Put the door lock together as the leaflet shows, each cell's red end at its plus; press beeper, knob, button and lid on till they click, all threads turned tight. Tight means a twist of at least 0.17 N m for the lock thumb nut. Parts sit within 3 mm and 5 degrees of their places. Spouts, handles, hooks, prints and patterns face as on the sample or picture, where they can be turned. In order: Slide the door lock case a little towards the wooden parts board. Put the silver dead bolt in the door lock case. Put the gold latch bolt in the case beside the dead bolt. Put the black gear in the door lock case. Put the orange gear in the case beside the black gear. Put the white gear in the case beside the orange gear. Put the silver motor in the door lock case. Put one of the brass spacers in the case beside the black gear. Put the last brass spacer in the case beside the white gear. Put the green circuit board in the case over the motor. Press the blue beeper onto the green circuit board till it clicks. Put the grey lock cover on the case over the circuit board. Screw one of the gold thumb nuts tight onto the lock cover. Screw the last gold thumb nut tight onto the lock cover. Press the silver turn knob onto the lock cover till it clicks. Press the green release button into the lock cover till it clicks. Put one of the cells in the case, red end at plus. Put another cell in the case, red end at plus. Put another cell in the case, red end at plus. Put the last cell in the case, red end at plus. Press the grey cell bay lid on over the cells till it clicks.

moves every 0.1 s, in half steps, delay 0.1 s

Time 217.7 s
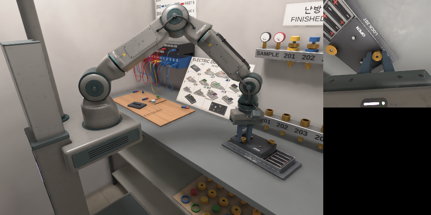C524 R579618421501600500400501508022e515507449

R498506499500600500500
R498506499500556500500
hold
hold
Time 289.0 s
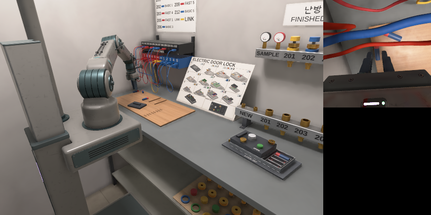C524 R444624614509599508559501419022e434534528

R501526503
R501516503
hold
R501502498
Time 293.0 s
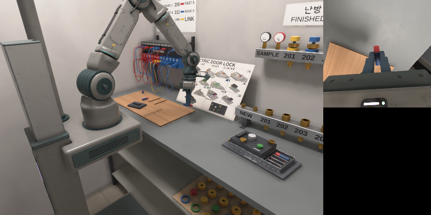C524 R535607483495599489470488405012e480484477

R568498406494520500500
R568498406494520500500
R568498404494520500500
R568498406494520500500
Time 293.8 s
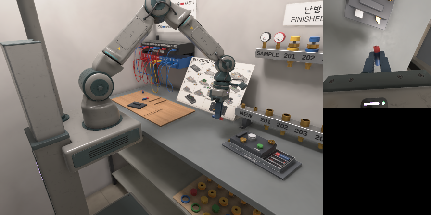C524 R563607443490598483445480419012e501495465

R568504404492520498500
R568504404492518498500
R568504406492518498500
R570506407494518498500
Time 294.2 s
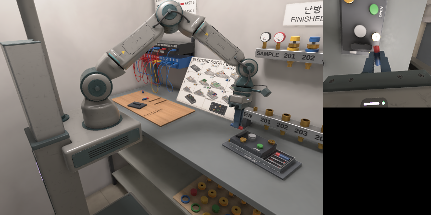C524 R576607426488597480435477428012e509503459

R570508407494520498500
R568512404492520498500
R565520407492518498500
R556538423494514498500
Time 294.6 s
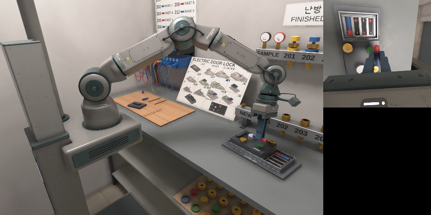C524 R592610403485596477424474440012e523522444

R544554441494512498500
R525556468
R507546490
R500524500
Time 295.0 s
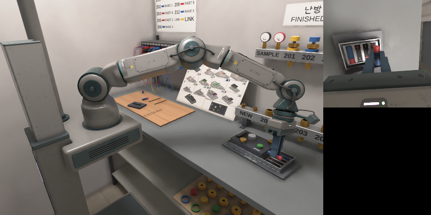C524 R598621395484596475421473445012e528536437

R499508502
hold
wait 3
R500502500
hold
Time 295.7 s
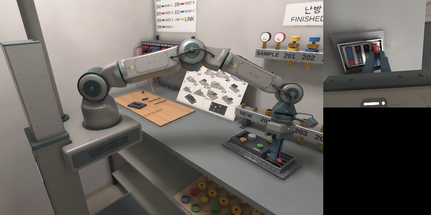C524 R598622395485596475421473445012e528536437

R498506499501502498500
R498508499
R499510502
R500512500
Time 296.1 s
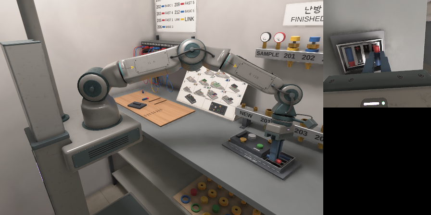C524 R597623395485596475420474446012e528536437

R500512500
R500508500
R500504500
hold
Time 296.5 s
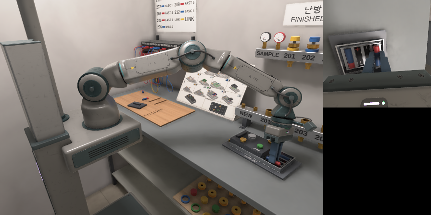C524 R597626395485596475420474446012e529537437

hold
R500500500500500500504
hold
hold
hold
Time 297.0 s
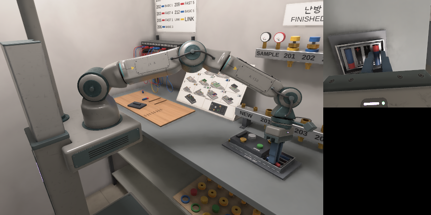C524 R597626395485596475420474446016e529537437

R500498500503500497500
R500496500513498492500
R498494499521498488500
R498494499523498486500
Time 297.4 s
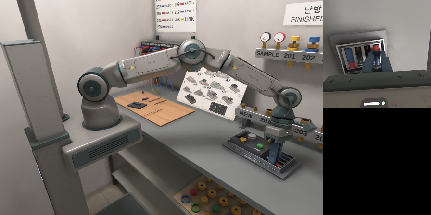C524 R598625395489598481420480443016e528533434

R500494500524498485500
R501492503524498485500
R500492500520500490500e491478476
R500496500510500495500e497492491
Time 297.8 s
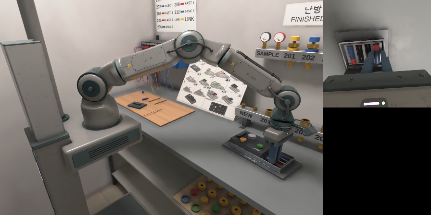C524 R598624395499600496419497441016e525527429

hold
hold
hold
R500500500500500500484
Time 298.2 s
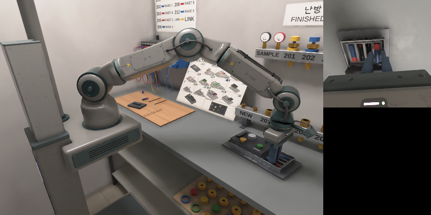C524 R598624395501600500419501441016e525526428

hold
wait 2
R500502500
R500506500
R500512500
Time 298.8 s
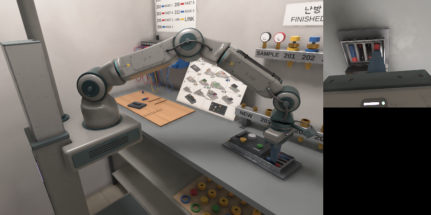C524 R598624395501600500420501441000e525526428

R502516501
R502522501
R500526500
R500530500499500502500
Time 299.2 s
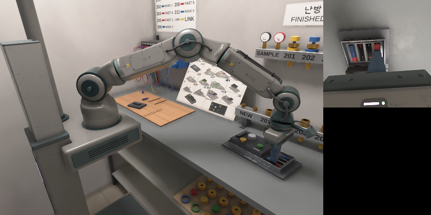C524 R598624395502600500420501441000e525527428

R500536500
R500540500
R500546500
R500550500
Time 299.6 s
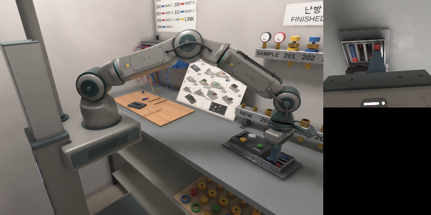C524 R598624395501600500420501441000e526527427

R504504499
R503504499
hold
hold
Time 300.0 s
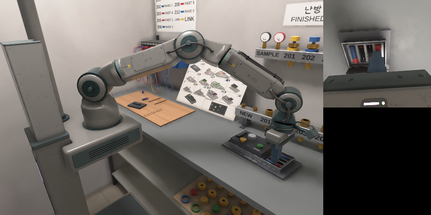C524 R598625395500600500420500441000e526528427

hold
R500500500
R497498501
R497490501
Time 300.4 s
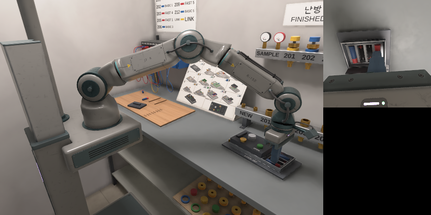C524 R598624395501600500420501441000e525527428

R498484499
R498486499
hold
hold
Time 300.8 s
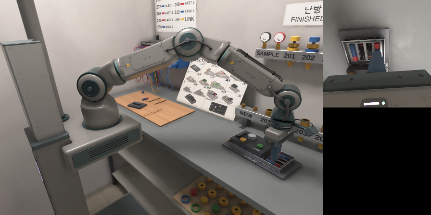C524 R598622395501600500420501441000e525525428

hold
R500512500502500501500
R501522498
R501520498
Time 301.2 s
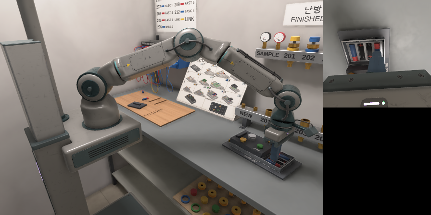C524 R598624395500600501420501441000e525527427

hold
hold
hold
R500502500
R500506500
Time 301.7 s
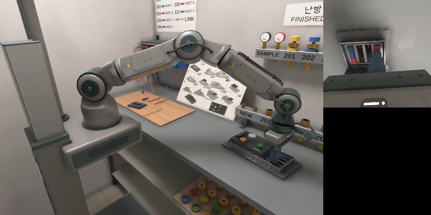C524 R598625395501600501420501441000e526528427

R499512502
R499518502
R499524502
R499530502
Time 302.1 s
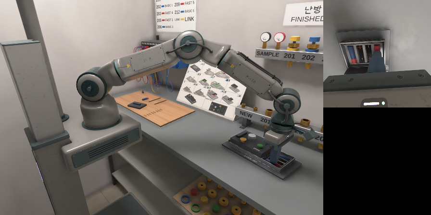C524 R598625395501600501420501441000e526528427

R499534502
R499540502
R499544502
R499546502
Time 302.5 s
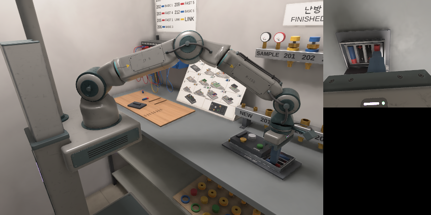C524 R598625395502600500420502441000e526528427

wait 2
R502510501
R500512500
R499514502
hold
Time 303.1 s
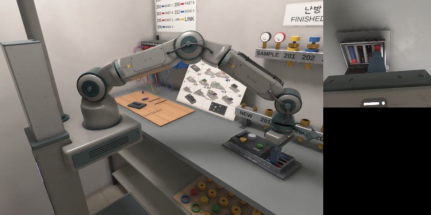C524 R598625395500600501420501441000e526528427

hold
R497510501
R497506501
R497504501
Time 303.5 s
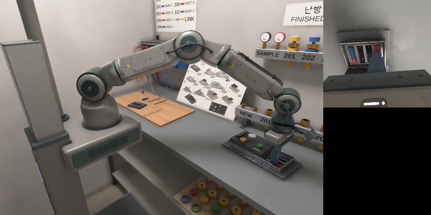C524 R598625395501600501420501441000e526528427

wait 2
R497494501
R497486501
R500486500
R500494500
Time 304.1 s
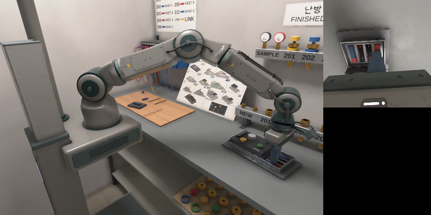C524 R598623395501600501420501441000e525526427

hold
hold
R497478501500500500527
R493456508500498500500
